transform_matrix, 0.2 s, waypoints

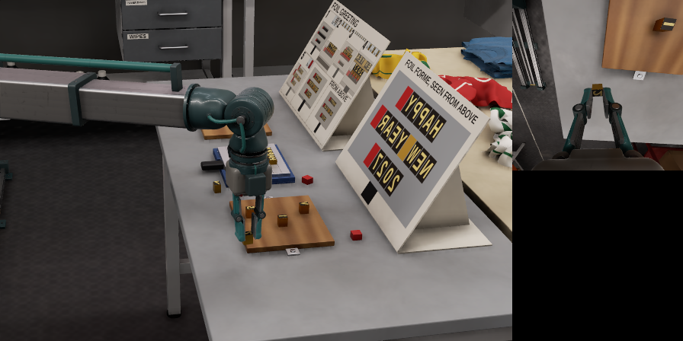R 764 -419 69, 0 0 -100, 99 12 0, 17. Base. Camera 482 -1742 808, 20 89 -42, 98 -21 2
matrix: -0.117 0.993 0.002 0.764 0.993 0.117 -0.001 -0.419 -0.001 0.002 -1.000 0.069; gripper: 0.017
base: 0.000 0.000 0.000

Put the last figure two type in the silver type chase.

matrix: -0.366 0.931 0.002 0.768 0.931 0.366 0.000 -0.382 -0.001 0.002 -1.000 0.105; gripper: 0.007
